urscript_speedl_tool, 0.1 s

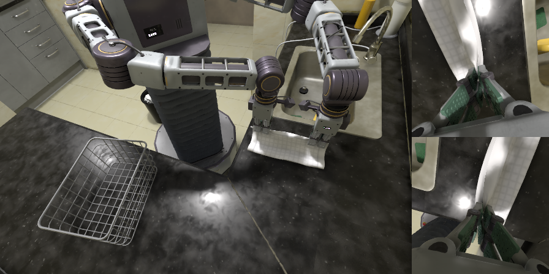R 117 591 478, 1 100 3, -43 3 -90, 4. L 280 590 402, 1 100 2, 42 -3 91, 4. Camera 1408, -11 78 61, 99 14 0

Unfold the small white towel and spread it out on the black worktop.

speedl(in_tool([0.000, -0.059, 0.098, -0.40, -0.04, -0.07]), a=5) # right
rq_move(254) # right
speedl(in_tool([-0.001, 0.058, 0.095, 0.42, -0.05, 0.01]), a=5) # left
rq_move(255) # left
